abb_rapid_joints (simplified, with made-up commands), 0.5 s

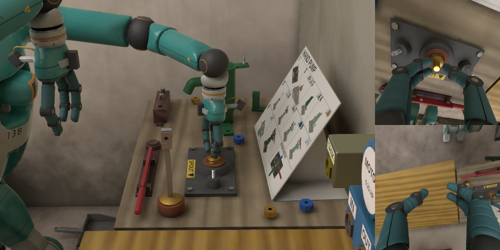R joints 111 90 -59 122 117 -102 -28, 379 -261 336, 1 1 -100, 0 100 1, 36, tips 0 -27 145, 12 26 146, -12 26 146. L joints 90 41 -63 69 -100 88 -22, 595 139 71, -2 -3 -100, 38 -92 2, 19, tips 0 18 146, 12 -17 147, -12 -18 147. Torso joints 426. Base. Camera 785 -1109 757, -18 88 -44, 98 18 -4
T_ROB_R: MoveAbsJ [111.3,90.2,-59.0,121.9,116.8,-101.9,-27.7], v10, fine, tool0;
T_ROB_R: g_MoveTo 36.2;
T_ROB_R: Set_thumb [0.0,-27.1,145.1];
T_ROB_R: Set_index [11.5,26.2,146.2];
T_ROB_R: Set_middle [-11.5,26.2,146.2];
T_ROB_L: MoveAbsJ [89.9,41.3,-63.1,69.0,-100.4,88.1,-22.2], v10, fine, tool0;
T_ROB_L: g_MoveTo 18.6;
T_ROB_L: Set_thumb [0.0,18.2,145.6];
T_ROB_L: Set_index [11.5,-17.4,146.8];
T_ROB_L: Set_middle [-11.5,-17.6,147.2];
Set_torso [425.8];
Set_base [0.0,0.0,0.0];

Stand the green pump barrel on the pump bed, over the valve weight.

T_ROB_R: g_MoveTo 36.6;
T_ROB_R: Set_thumb [0.0,-27.4,145.2];
T_ROB_R: Set_index [11.5,26.8,146.1];
T_ROB_R: Set_middle [-11.5,26.8,146.1];
T_ROB_L: MoveAbsJ [92.8,43.1,-61.8,70.7,-98.3,91.7,-21.3], v100, fine, tool0;
T_ROB_L: g_MoveTo 26.7;
T_ROB_L: Set_thumb [0.0,25.2,145.6];
T_ROB_L: Set_index [11.5,-23.9,146.8];
T_ROB_L: Set_middle [-11.5,-23.6,147.2];
